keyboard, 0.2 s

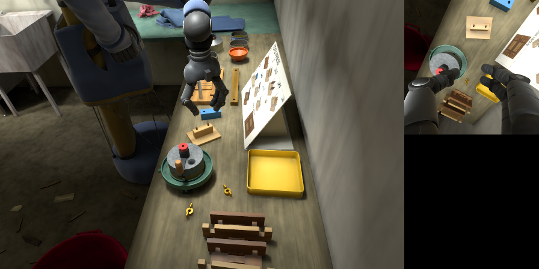R -37 541 732, 0 100 1, 91 -1 41, 44, tips 0 -37 176, 15 30 177, -15 30 177. Base. Camera 796, -6 67 74, 100 9 0

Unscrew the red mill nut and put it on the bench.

> a28 f9 s27 e8 x15 thumb 0 12 -4 index 0 -11 -2 middle 0 -11 -2
